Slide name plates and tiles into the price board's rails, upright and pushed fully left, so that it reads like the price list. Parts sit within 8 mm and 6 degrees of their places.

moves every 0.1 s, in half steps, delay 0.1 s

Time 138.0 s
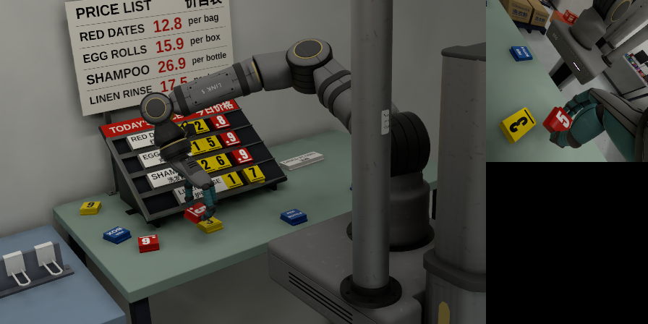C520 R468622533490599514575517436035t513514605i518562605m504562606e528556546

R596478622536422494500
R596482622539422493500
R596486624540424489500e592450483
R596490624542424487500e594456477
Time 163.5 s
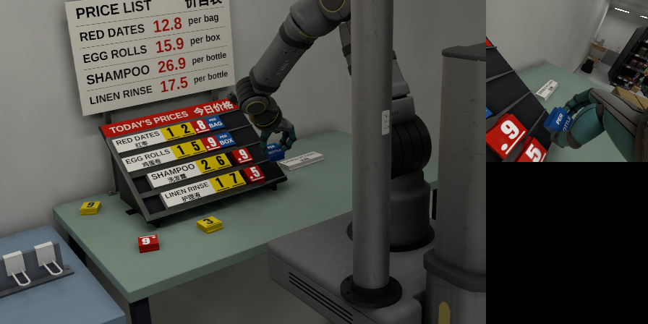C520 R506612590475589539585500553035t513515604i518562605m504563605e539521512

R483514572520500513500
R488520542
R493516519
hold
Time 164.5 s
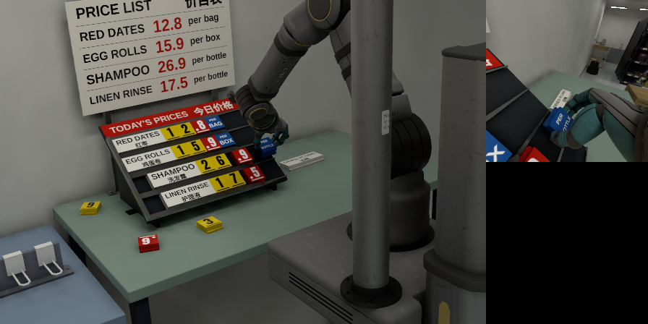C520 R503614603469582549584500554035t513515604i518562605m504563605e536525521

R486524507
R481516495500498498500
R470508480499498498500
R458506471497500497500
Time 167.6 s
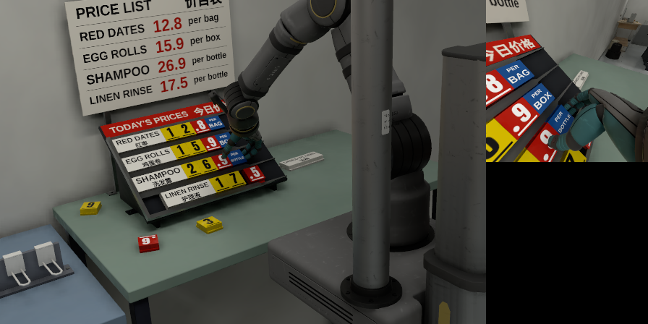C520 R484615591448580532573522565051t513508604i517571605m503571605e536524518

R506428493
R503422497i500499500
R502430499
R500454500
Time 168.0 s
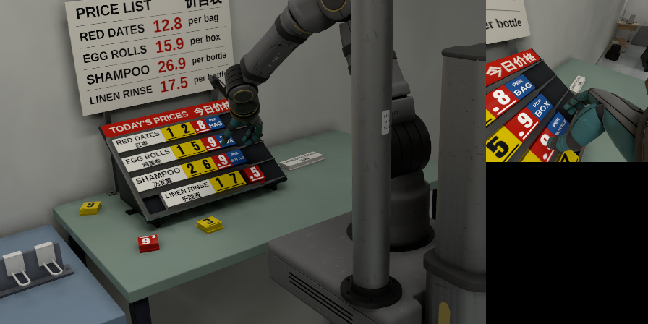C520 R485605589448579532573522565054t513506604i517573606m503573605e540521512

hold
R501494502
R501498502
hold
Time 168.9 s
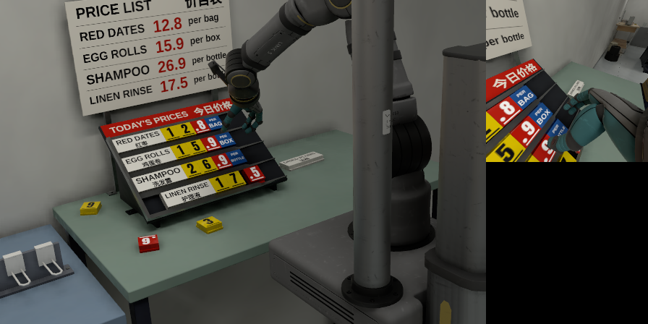C520 R486599590449580532573521565054t513506604i517572606m503573605e543519511

B515449501
B516446501
B515448501
B513455501
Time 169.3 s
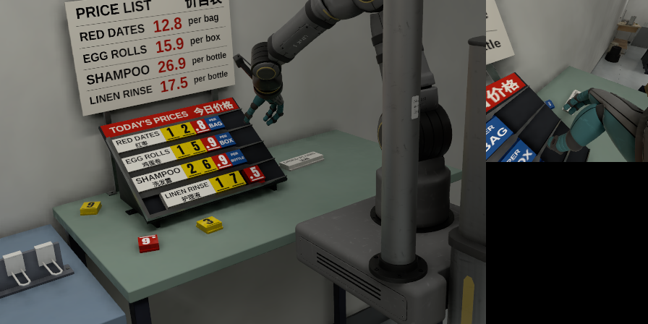C520 R498599605448580532573522565054t513506604i517572606m503573605e557519527

B510467500
B506482500
hold
hold
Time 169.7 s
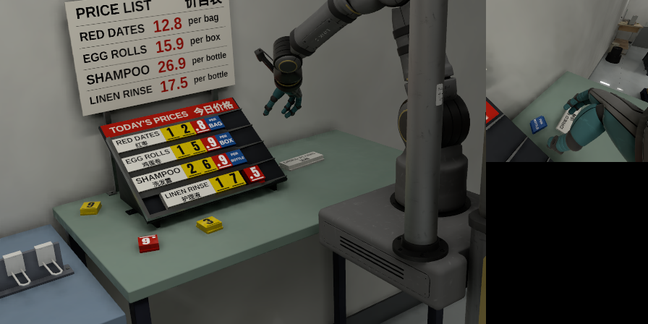C520 R511599619448580531573522565054t513506604i517572606m503573605e567519539

hold
hold
hold
R499502504504490493500
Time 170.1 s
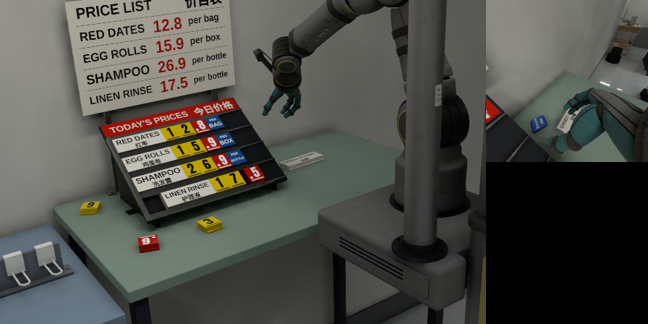C520 R510599618448580532573522565054t513506604i517572606m503573605e567519539

R499504506506476483500
R498508510512456468500
R497510514517440457500
R494512517520426449500
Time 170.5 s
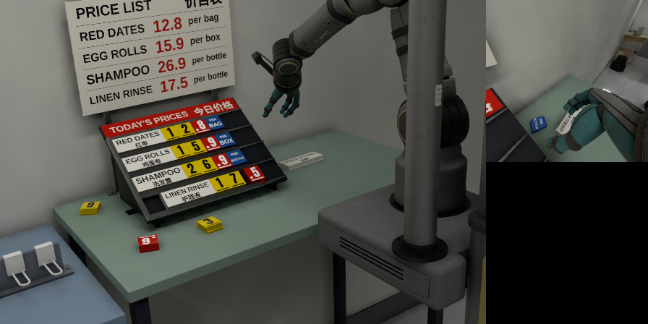C520 R510600619452583528566513574054t513506604i517572606m503573605e567520539

R493514519523418448500
R493516521523414448500
R493518521520412449500
R493520521520410451500
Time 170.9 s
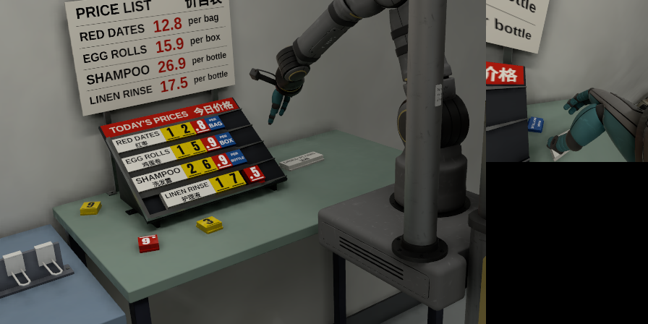C520 R509602621466591521532490594054t513506604i517572606m503573605e567520541

R493522521519408455500
R492524523516406459500
R492526523514404460500
R494530525511402464500
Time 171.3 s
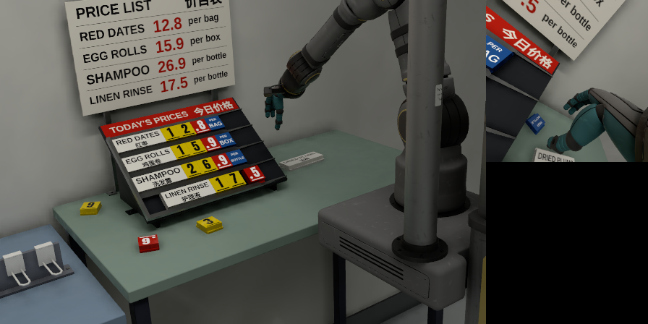C520 R508606625484597519467477592054t513506604i517572606m503573605e567521544

R493532527508402467500
R493536531503400472500
R490540535497398477500
R489552538490400481500
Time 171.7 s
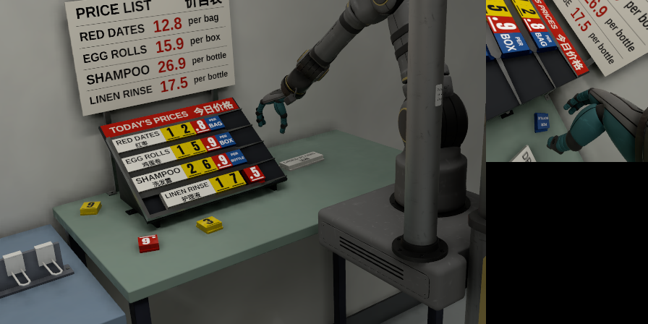C520 R507612630494598517418485556054t513506604i517572606m503573605e569526555

R486566542483404486500
R480580539480422491500
R476584533479444495500
R469570519486468499500
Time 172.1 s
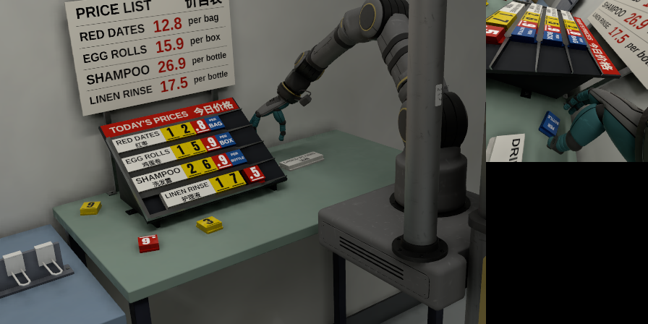C520 R504622636497600507400496503054t513506604i517572606m503573605e566543573

R465548508
R473524500
R486508499500500500500
hold
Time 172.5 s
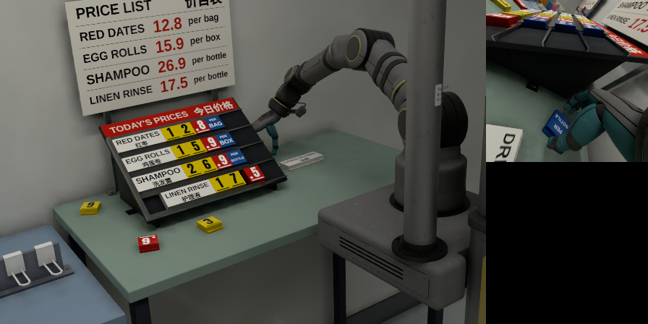C520 R499632638497600500401497489054t513506604i517572606m503573605e561558580

hold
hold
R498510501500502500500t500506500i500497499m500495500
R496520501
R496522499i500496500m500495500
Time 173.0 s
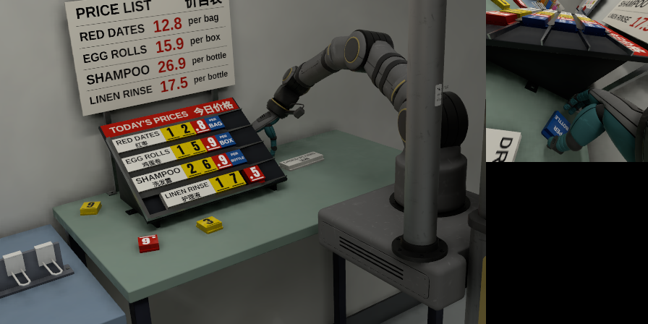C520 R499633638497600500401497490052t513507604i517572606m503572605e560559580

R498514500t500504500i500495500m500495500
Rt500504500i500495500m500495500
R500502500t500504500i500495500m500495500
Rt500504500i500495500m500495500
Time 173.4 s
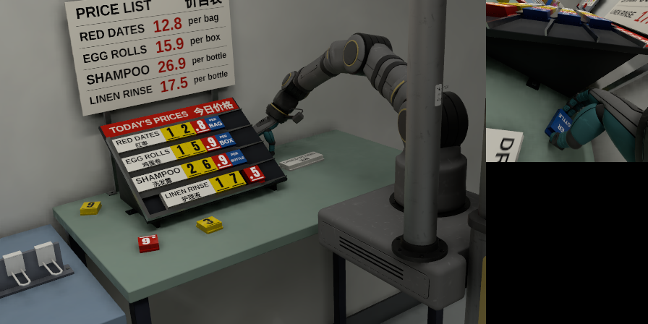C520 R498636638497600500401497490040t513513604i517566605m503566605e560560580

Rt500499500m500499500
Rt500504500i500498500m500499500
Rt501511498i500495499m500497499
Rt501517497i500493498m500496498
Ri500492498
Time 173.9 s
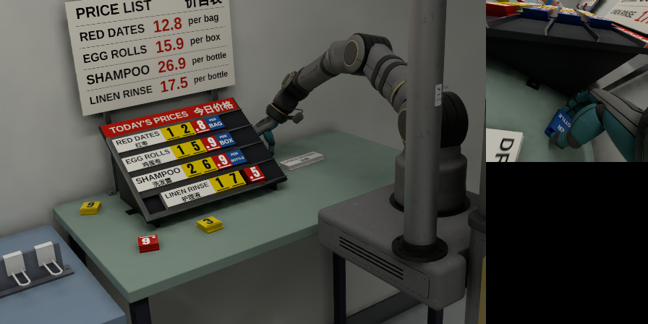C520 R498636638497600500401497490037t513513605i517563605m503563606e560560580

R500500498t501516497i500490498m500494498
Rt501515497
hold
Rm501494499
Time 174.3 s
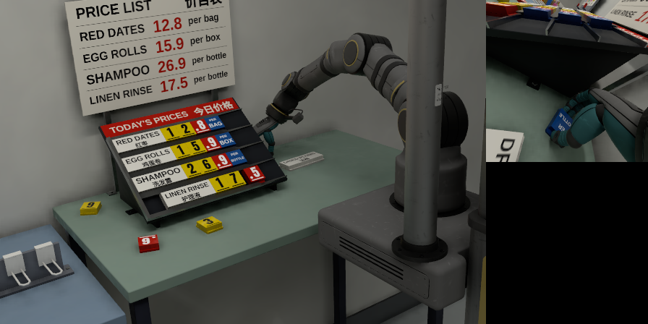C520 R498636638497600500401497490035t513515604i518563605m503563605e560560580

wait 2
R502478500
R508452500500498502500
R534424496503484503500
R563412486505466503500
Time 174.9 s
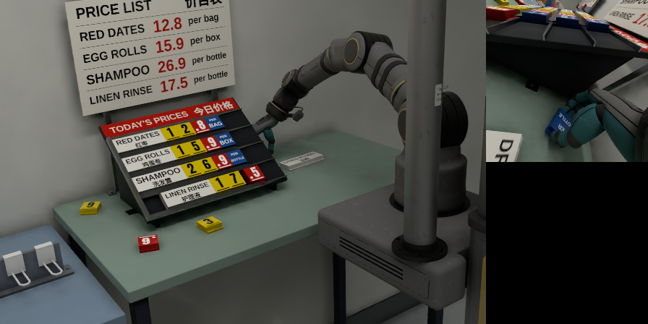C520 R498635638497600500401497490035t513515604i518563605m504563605e560558580

R574416473509438504500
R572430458514416503500
R556446448518402502500
R543458442522396501500
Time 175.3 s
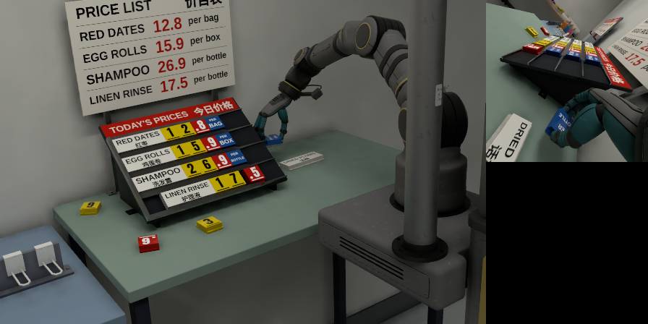C520 R509619634494600504408496461035t513515604i518563605m504563605e566551578

R531466438525394500500
R525472432526396496500
R518476426530396495500
R513480421533398491500
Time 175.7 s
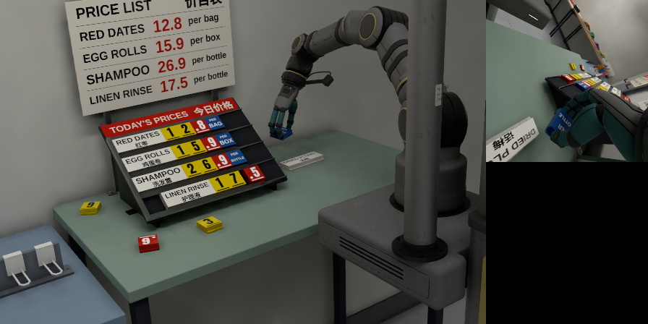C520 R515613624489598514447506415035t513515604i518563605m504563605e567546575

R507484411537400490500
R501492403542402487500
R491506391550408487500
R484524385554416488500
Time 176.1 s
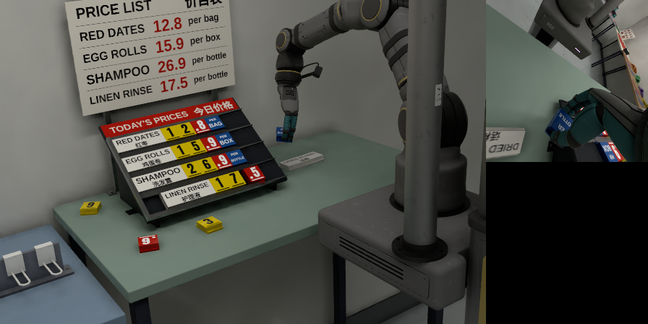C520 R516610610482595527504528404035t513515604i518563605m504563605e567534564

R476548402549436493500
R473566432536458496500
R477564468521478499500
R484548490
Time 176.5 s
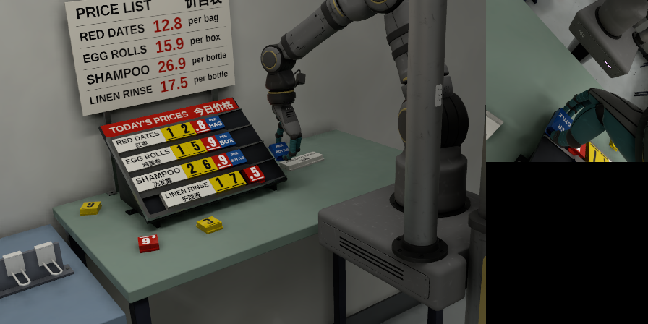C520 R513615595473586543540550423035t513515604i518563605m504563605e565524550

R494526501
hold
hold
hold
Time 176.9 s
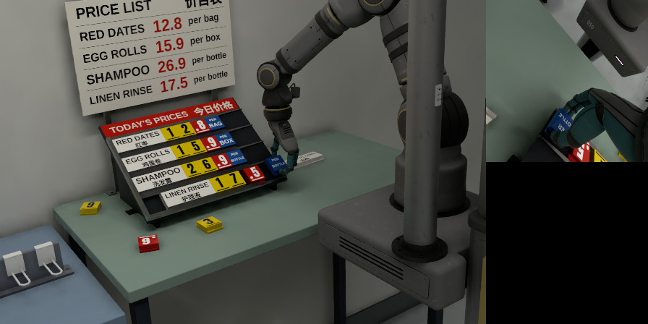C520 R510623592470583546545555430035t513515604i518563605m504563605e563526551

hold
hold
R500498502
hold
hold
R501498502
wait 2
R498510508
R493518511502500500500t502515497
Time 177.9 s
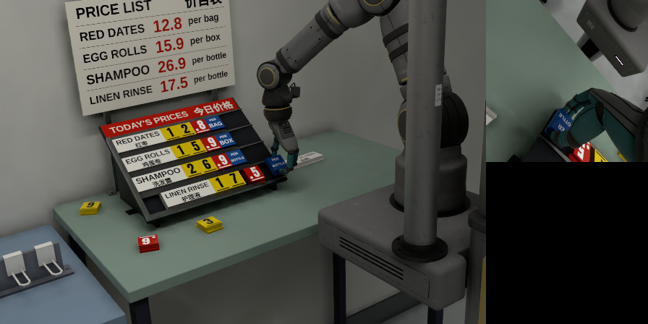C520 R510623593470584546545555429035t513515604i518563605m504563605e563526552

R486520507
R481512495
R467506482
R459502474
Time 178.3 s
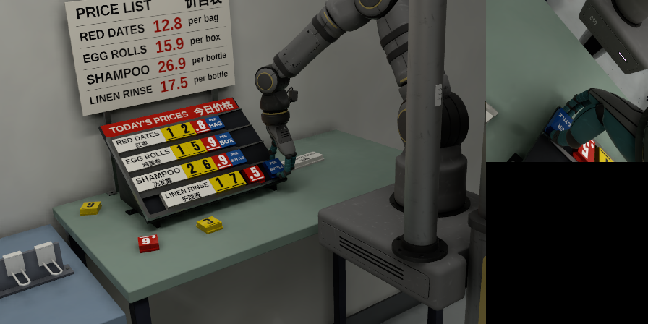C520 R508625594470583547545555430035t514515604i518563605m504563605e562527554

R466502478
hold
hold
hold
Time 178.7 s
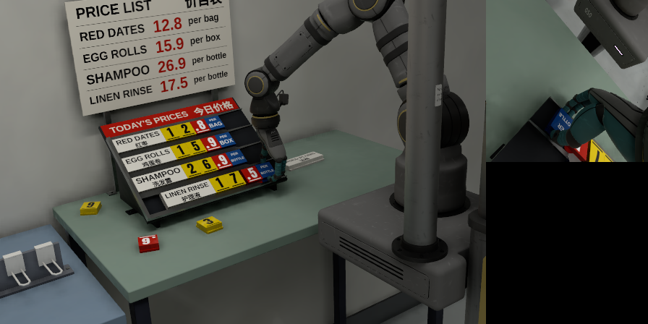C520 R503626590470583547545556430035t514516604i518563605m504563605e559528554

hold
R498498500t500508499i500495500m500497500
R496498499t500501500i500499500m500499500
R495498497t500499500i500501500m500501500
R497496497t500498500i500501500m500502500
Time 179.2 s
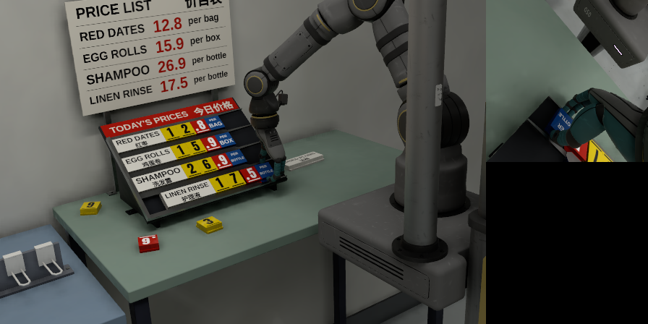C520 R502626589470583547545556430036t515515604i518564605m504564606e559528554

R509486496509500506500t500497500i500502500m500502500
R525476500518500511500t500497500i500502500m500503500
R538464521529500517500t499495500i500505500m500505500
R538462546534500521500
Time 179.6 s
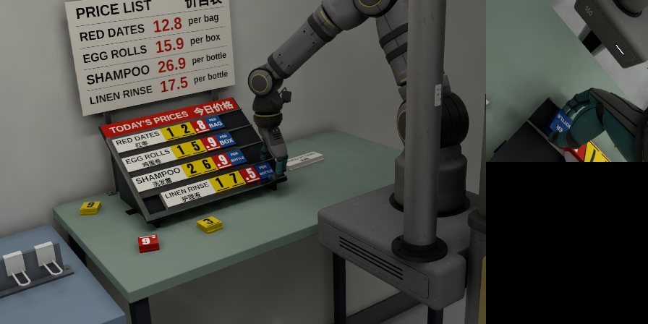C520 R504623589467579552542562434042t515512604i518566605m504567606e561526551

R523478551530500520500
R503500540523500516500t499498500
R486510515514500510500t499499500
R472508495
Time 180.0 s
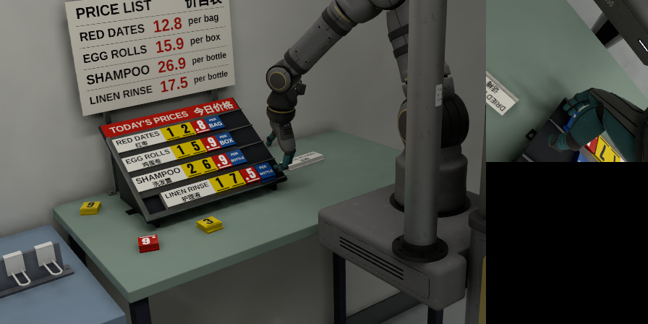C520 R507619597460566564535575444049t514509604i518570605m504570605e565522544

R458502478
R448500469
R450500469
R459500474
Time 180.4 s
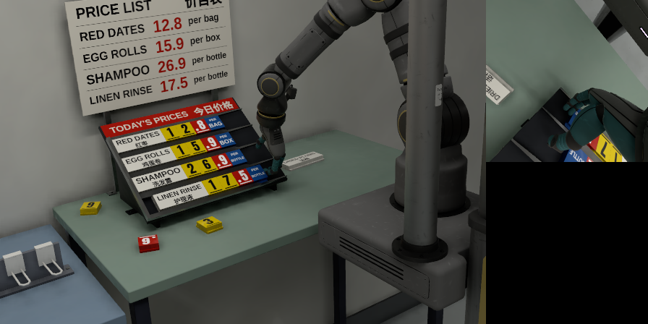C520 R500620593458563566534578447049t513508604i518570605m504570605e562523545

R475498484m499501500
hold
hold
hold
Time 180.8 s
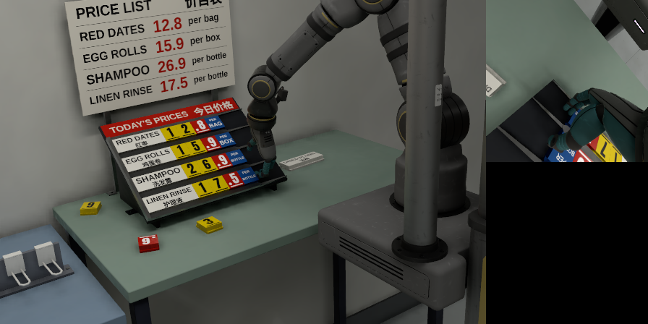C520 R496620591459563566534578447050t513508604i518570605m504571605e560523545

R507488496t500495500i500505500m499506499
R519472490t500490500i500511500m499512499
R539450493m499514499
R558434499m500508500
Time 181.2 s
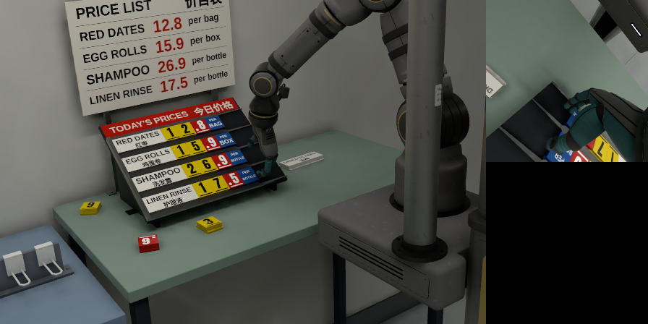C520 R497617590458563566534578447063t513502604i518577606m503578605e561522543

R574424508m500501500
R580420511m501497501
R573428511
R561440511
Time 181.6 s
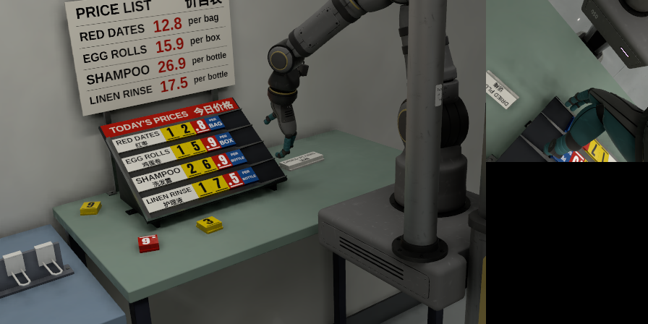C520 R508606590458563566534578447071t513498604i518581605m503582605e570517531

R539464507
hold
R505494503
hold
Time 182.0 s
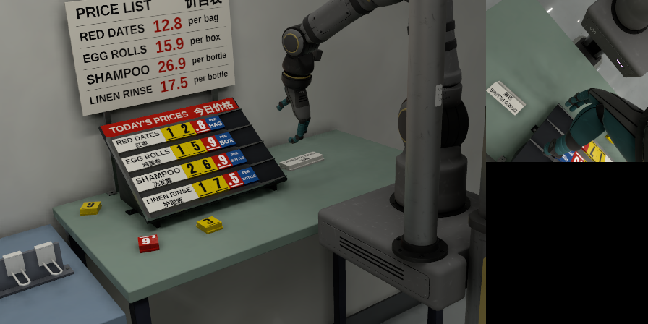C520 R516598591458563566534578447070t513498604i518581605m504581606e574516522

hold
hold
hold
hold
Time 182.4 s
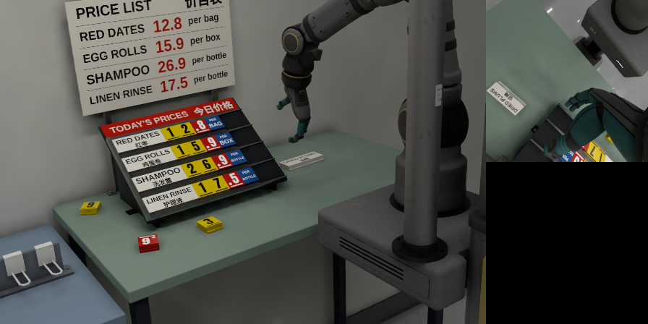C520 R516598591458563566534578447070t513498604i518581605m504581606e574516522

hold
hold
hold
hold
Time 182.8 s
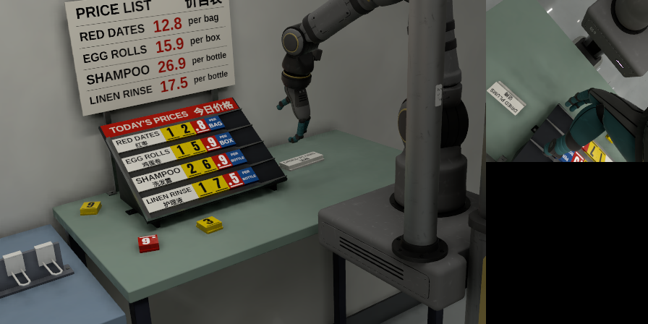C520 R516598591458563566534578447070t513498604i518581605m504581606e574516522

done
